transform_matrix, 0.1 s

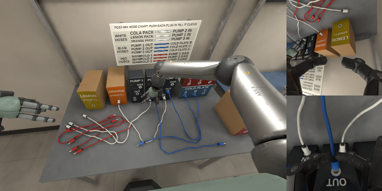R 659 -156 104, 25 -2 -97, 1 100 -2, 2, tips 0 -11 128, 23 88 141, 0 9 131, -23 86 142. L 492 389 335, 54 -39 -74, 58 82 -1, 26, tips 0 23 129, 23 -102 129, 0 -21 131, -23 -96 135. Base. Camera 133 -8 741, 66 -9 -75, -13 -99 0
right matrix: -0.968 0.010 0.251 0.659 0.005 1.000 -0.020 -0.156 -0.251 -0.018 -0.968 0.104; gripper: 0.002; thumb: 0.000 -0.011 0.128; index: 0.023 0.088 0.141; middle: 0.000 0.009 0.131; ring: -0.023 0.086 0.142
left matrix: -0.609 0.579 0.542 0.492 0.426 0.815 -0.392 0.389 -0.669 -0.008 -0.743 0.335; gripper: 0.026; thumb: 0.000 0.023 0.129; index: 0.023 -0.102 0.129; middle: 0.000 -0.021 0.131; ring: -0.023 -0.096 0.135
base: 0.000 0.000 0.000

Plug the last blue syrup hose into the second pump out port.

right matrix: -0.968 0.005 0.250 0.667 0.000 1.000 -0.019 -0.155 -0.250 -0.019 -0.968 0.104; gripper: 0.000; thumb: 0.000 -0.002 0.123; index: 0.023 0.089 0.140; middle: 0.000 -0.009 0.120; ring: -0.023 0.087 0.140
left matrix: -0.609 0.579 0.543 0.492 0.426 0.815 -0.392 0.389 -0.669 -0.007 -0.743 0.334; index: 0.023 -0.103 0.129; middle: 0.000 -0.020 0.131; ring: -0.023 -0.100 0.131
